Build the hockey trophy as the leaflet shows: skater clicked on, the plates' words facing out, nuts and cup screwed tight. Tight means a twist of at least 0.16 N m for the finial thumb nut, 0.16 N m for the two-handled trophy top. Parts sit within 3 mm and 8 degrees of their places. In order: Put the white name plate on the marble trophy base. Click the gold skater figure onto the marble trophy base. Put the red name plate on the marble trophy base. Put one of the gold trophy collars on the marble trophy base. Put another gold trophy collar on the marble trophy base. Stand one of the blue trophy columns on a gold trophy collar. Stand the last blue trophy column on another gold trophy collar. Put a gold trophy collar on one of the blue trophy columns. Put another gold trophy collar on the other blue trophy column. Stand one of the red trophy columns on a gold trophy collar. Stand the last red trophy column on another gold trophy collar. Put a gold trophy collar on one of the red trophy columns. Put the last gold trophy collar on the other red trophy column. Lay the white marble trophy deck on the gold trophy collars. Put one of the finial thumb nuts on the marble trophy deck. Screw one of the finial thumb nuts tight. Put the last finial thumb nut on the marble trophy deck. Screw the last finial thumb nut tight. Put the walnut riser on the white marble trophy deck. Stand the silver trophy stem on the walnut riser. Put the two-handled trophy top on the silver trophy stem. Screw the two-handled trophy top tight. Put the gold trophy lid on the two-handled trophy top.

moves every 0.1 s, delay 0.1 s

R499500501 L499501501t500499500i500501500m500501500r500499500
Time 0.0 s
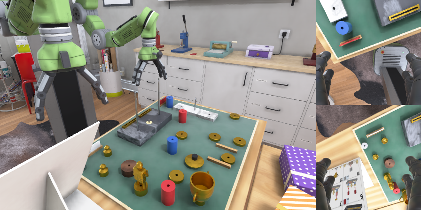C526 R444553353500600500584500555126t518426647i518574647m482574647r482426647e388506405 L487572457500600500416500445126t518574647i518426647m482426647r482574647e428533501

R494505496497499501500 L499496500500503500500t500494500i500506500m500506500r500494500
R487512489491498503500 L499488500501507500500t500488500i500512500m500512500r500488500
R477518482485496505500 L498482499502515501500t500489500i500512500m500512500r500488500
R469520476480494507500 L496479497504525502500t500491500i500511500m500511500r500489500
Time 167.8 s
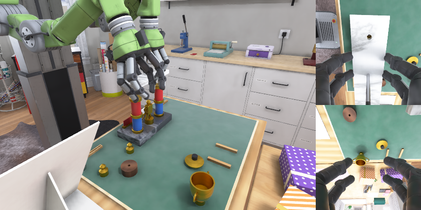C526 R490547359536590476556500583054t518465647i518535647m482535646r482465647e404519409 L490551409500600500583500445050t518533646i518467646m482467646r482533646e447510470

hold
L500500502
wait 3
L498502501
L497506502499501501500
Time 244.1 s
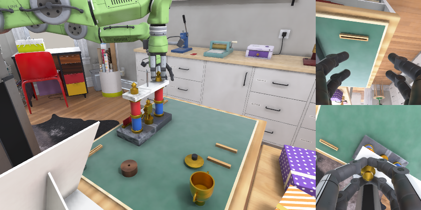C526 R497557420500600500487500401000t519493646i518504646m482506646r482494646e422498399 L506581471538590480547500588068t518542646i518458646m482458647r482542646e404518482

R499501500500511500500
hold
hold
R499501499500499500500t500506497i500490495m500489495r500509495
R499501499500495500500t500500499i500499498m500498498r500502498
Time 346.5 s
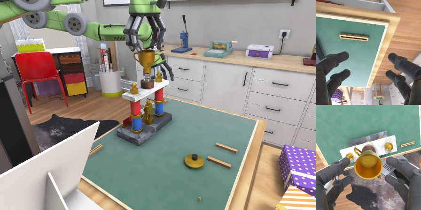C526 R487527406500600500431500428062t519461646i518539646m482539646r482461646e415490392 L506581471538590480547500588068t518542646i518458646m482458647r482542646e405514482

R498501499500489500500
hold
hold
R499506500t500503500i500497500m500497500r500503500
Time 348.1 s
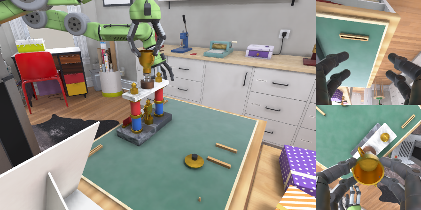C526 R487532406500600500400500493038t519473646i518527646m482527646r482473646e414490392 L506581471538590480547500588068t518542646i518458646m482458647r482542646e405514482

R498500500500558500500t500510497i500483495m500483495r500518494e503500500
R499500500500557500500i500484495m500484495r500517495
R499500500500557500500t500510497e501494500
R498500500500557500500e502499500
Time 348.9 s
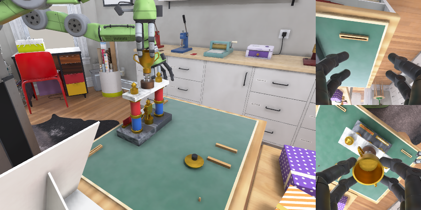C526 R487532406500600499510501599038t519473646i518527646m482527646r482473646e413489392 L506581471538590480547500588068t518542646i518458646m482458647r482542646e405515482

R499500500501557500500e502498500
R498500500501558500500e502499500
R498500500500558500500e502500500
R498500500500557500500e502500500
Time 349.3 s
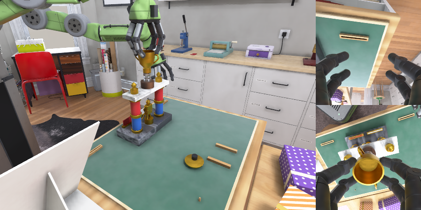C526 R487532406500600500583500556038t519473646i518527646m482527646r482473646e413488392 L506581471538590480547500588068t518542646i518458646m482458647r482542646e405515482

R498500500500557500500t499510497m500484495r500518494e501498500
R498500500500558500500e501498500
R498500500500557500500e501499500
R499500500500557500500e502500500
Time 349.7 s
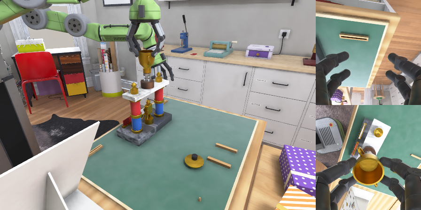C526 R487532406499600500596501473038t519473646i518527646m482527646r482473646e413488392 L506581471538590480547500588068t518542646i518458646m482458647r482542646e405515482

R499500500500557500500e502500501
R498500500500557500500e501499500
R499500500500557500500i500482495m500482495r500519494e501497500
R499500500499558500500e502497501
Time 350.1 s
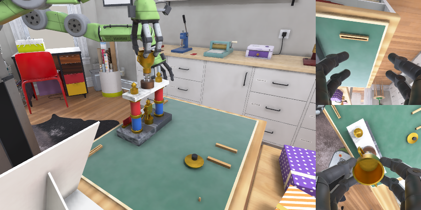C526 R487532406500600501542501409038t519473646i518527646m482527646r482473646e413489392 L506581471538590480547500588068t518542646i518458646m482458647r482542646e405515482

R498500500499554500500
R499500500500533500500
R499500500500511500500
hold
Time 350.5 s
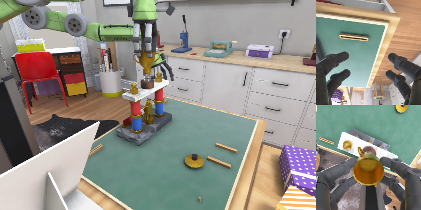C526 R487532406499600500481500402038t519473646i518527646m482527646r482473646e413487392 L506581471538590480547500588068t518542646i518458646m482458647r482542646e405515482

hold
Rt500508498i500487497m500487497r500514496
Rt500503499i500495499m500495499r500505499
Rt500499500i500501500m500501500r500499500
Rt500498500i500501500m500501500r500499500
Rt500498500i500501500m500501500r500498500
Rt500498500i500502500m500502500r500498500
Rt500494500i500506500m500506500r500494500
Rt500491501i500511500m500510500r500490500
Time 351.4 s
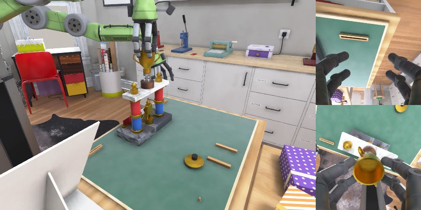C526 R488532406500600500481500402045t519470646i518530646m482530646r482470646e413486392 L506581471538590480547500588068t518542646i518458646m482458647r482542646e405515482

Ri500508500r500492500
Rm500505500
hold
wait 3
R498499500
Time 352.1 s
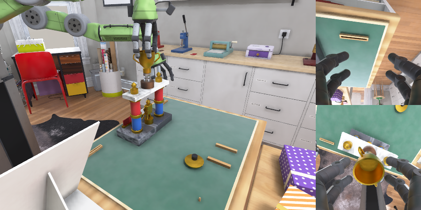C526 R488532406499600500481500402061t519462647i518539646m482539646r482462646e413486392 L506581471538590480547500588068t518542646i518458646m482458647r482542646e405515482

R498493500500499499500
R498488500500495499500
R499491500500484500500e505499500 Le502498500
R499497499500471501500e507505500 Le502497500
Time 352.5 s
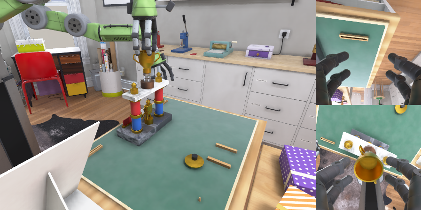C526 R487529406500600500484500401061t519462647i518539646m482539646r482462646e413485392 L506581471538590480547500588068t518542646i518458646m482458647r482542646e405515482

R499500499500458500500
R499500500500449500500
R498501500500446500500
R498501500500445500500e502501500
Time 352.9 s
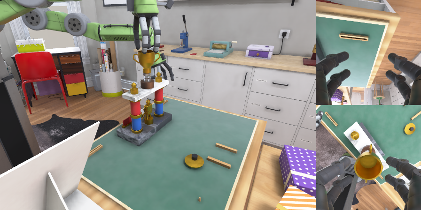C526 R488528406500600500543500410061t519462647i518539646m482539646r482462646e414488392 L506581471538590480547500588068t518542646i518458646m482458647r482542646e405515482

R498501499500445500500
R498500499500445500500e504499500
R499501500500445500500e504498500
R499500500500444500500e503498500
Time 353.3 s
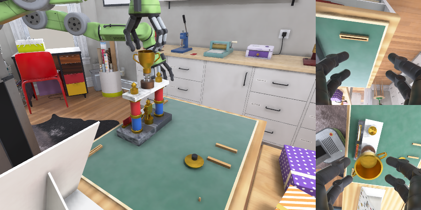C526 R487528406500600500596500471061t519462647i518539646m482539646r482462646e415489392 L506581471538590480547500588068t518542646i518458646m482458647r482542646e405514482

R499501500500444500500e502499500
R498500500500445500500
R498500500500445500500e503499501
R498500499500445500500e502496500 Le502502500
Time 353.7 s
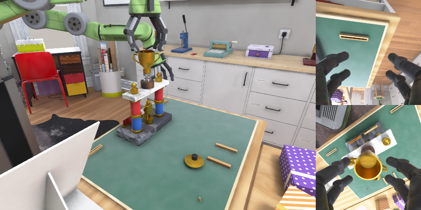C526 R487528406500600500585500552062t519462647i518539646m482539646r482462646e415490393 L506581471538590480547500588068t518542646i518458646m482458647r482542646e405514482

R499500499500445500500e502496500
R499501499500445500500e502498500
R499500500500445500500
R498501500500445500500e502498500 Le502500500
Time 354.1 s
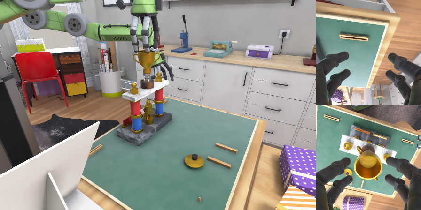C526 R488528406500600500518500598062t519462647i518539646m482539646r482462646e415489392 L506581471538590480547500588068t518542646i518458646m482458647r482542646e405515482

R498500500500444500500e502496500
R498500499500448500500e502498500
R499500500500468499500
R499500500500489499500
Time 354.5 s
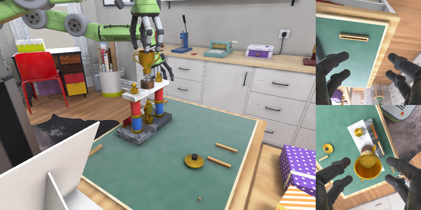C526 R487528406500600500440499580062t519462647i518539646m482539646r482462646e415489392 L506581471538590480547500588068t518542646i518458646m482458647r482542646e405515482

hold
R498501499
R498502499t499503500i500497500m500497500r500503500
R498507499t499509500i500492500m500492500r500508500
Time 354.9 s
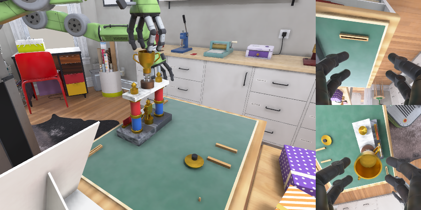C526 R487528406500600500433500574061t519462647i518539646m482539646r482462646e415490392 L506581471538590480547500588068t518542646i518458646m482458647r482542646e405515482

R499512500t500512500i500488500m500488500r500512500
R499511500t500503500i500496500m500496500r500504500e501501500 Le502500500
R499506500t500510497i500485497m500485497r500515497e501497500
R498503500t500517494i500476492m500476492r500524492e502498500
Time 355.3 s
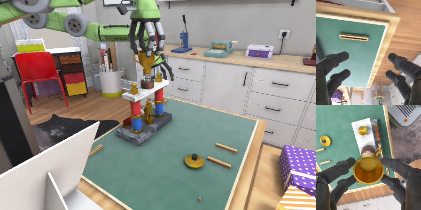C526 R488531406500600500433500574045t519470647i518530646m482530646r482470646e414492392 L506581471538590480547500588068t518542646i518458646m482458647r482542646e405515482

R498502500500503500500t500521493i500471490m500471490r500529490e503499500
R498501500500515500500t500519494m500474491r500527491e501495500 Le502500500
R498501500500528500500i500475491r500526491
R498501500500541500500t499517495i500476492m500477492r500524492
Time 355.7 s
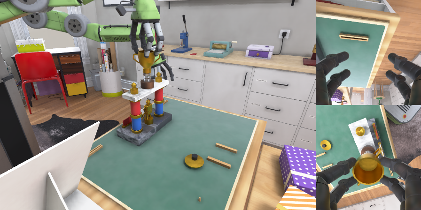C526 R488532406500600500445500584039t519473646i518527645m482527645r482473645e414491392 L506581471538590480547500588068t518542646i518458646m482458647r482542646e405515482

R498501500500551500500t499516495i500477493m500478493r500523492e502495500
R498501500500555500500i500478493m500479493r500522493e503500500
R498501500500556500500t500515495e503500500
R498501500500556500500t500515496m500479494e503499500
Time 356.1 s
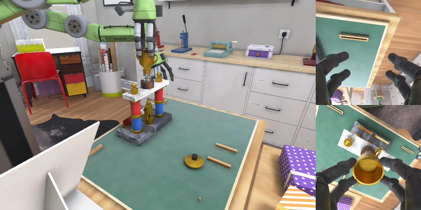C526 R487532406500600500519500598039t519473646i518527645m482527645r482473645e413489392 L506581471538590480547500588068t518542646i518458646m482458647r482542646e405516482

R498501500500556500500i500479494e503500500
R498501500500555500500e503500500
R498501500500555500500e502498500
R498501500500556500500e502498500
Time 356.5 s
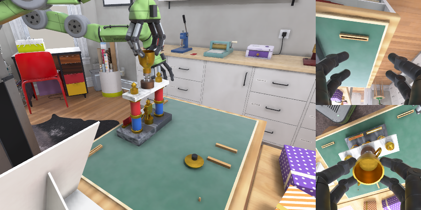C526 R487532406500600499586501552039t519473646i518528646m482527646r482473645e414489392 L506581471538590480547500588068t518542646i518458646m482458647r482542646e405516482

R499501500500556500500t499514496i500480494m500480494r500520494e502500500
R499501501500556500500t499513496m500481494e502499500
R499501501500556499500e501499500
R499501500500556499500r500519494e501500500
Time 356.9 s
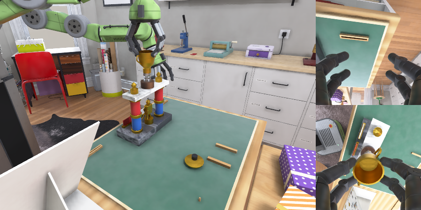C526 R487532406499600500595500470039t519473646i518528646m482527646r482473645e414489392 L506581471538590480547500588068t518542646i518458646m482458647r482542646e405516482

R499501500500556500500e502500500
R499501500500556500500e502499500
R499501500500556500500
R499501500500556500500e501498500 Le503494500
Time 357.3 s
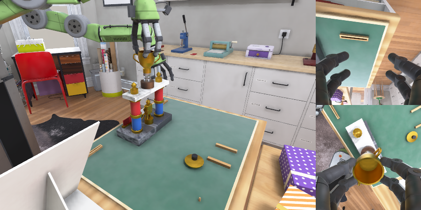C526 R487532406500600500540500408039t518473646i518528646m482527646r482473645e414489392 L506581471538590480547500588068t518542646i518458646m482458647r482542646e405516482

R499501500500552499500
R499501500500532499500
R499501500500511500500
hold
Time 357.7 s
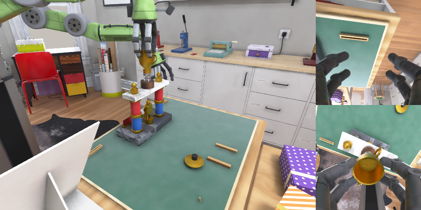C526 R487532406500600500481500402039t518473646i518528646m482527646r482473645e413487392 L506581471538590480547500588068t518542646i518458646m482458647r482542646e405515482

hold
Rt500510497i500485496m500485496r500515496
Rt500503499i500495499m500495499r500505499
Rt500499500i500501500m500501500r500499500
Rt500499500i500501500m500501500r500499500
Rt500498500i500501500m500501500r500498500
Rt500498500i500502500m500502500r500498500
Rt500494500i500505500m500506500r500494500
Rt500492500i500510500m500510500r500491500
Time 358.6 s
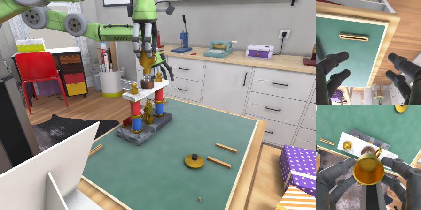C526 R487532406500600500481500402045t519470646i518530646m482530646r482470646e413487392 L506581471538590480547500588068t518542646i518458646m482458647r482542646e405515482

Rt500493501i500508501m500509501r500492501
Ri500505501m500505501
hold
hold
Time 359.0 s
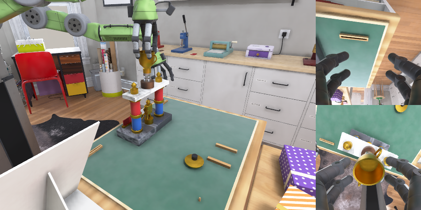C526 R488532406500600500481500402062t519461647i518539647m482540647r482461647e413487392 L506581471538590480547500588068t518542646i518458646m482458647r482542646e405515482

Rm500499500
hold
R498499500
R498493500500498500500
R498488500500495500500e503494500
R499491500500484500500e505500500 Le502499500
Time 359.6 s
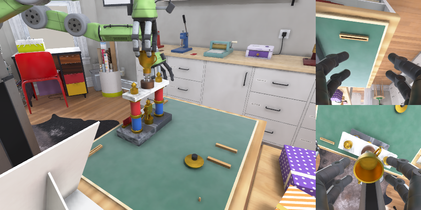C526 R487530406500600500483500401062t519461647i518539647m482539647r482461647e413486392 L506581471538590480547500588068t518542646i518458646m482458647r482542646e405515482

R499498499500471500500e506505500 Le502497500
R499501499500459500500
R499500499500450500500
R498500500500445500500
